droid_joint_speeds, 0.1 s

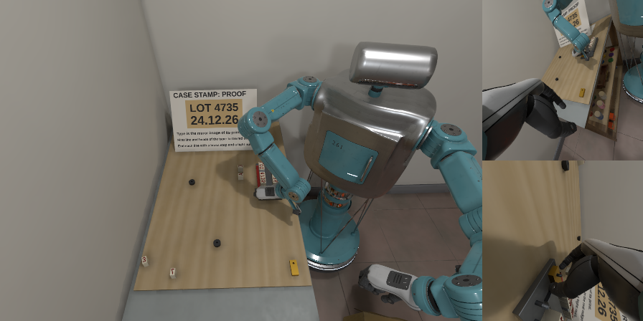R joints 102 11 -130 103 -94 103 -54, 377 -212 40, -48 -43 -76, 67 -74 -1, 21, tips 15 22 125, 15 72 125, 6 43 74. L joints 97 36 -64 53 108 -96 -65, 586 258 261, -2 2 -100, -6 100 2, 21, tips 15 -22 125, 15 -72 126, 7 -43 74. Torso joints 277. Base. Camera 940 154 925, -53 -46 -72, -64 76 -1

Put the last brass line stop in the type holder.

[0.30, 0.06, 0.19, 0.21, 0.24, 0.19, -0.03, 0.79, 0.000, 0.000, 0.000, 0.000, 0.000, 0.000, 0.000, 0.000, 0.000, 0.00, 0.00, 0.00, -0.01, 0.00, 0.00, 0.00, 0.78, 0.000, 0.000, 0.000, 0.000, 0.000, 0.000, 0.000, 0.000, 0.000, 0.000, 0.000, 0.000, 0.00]
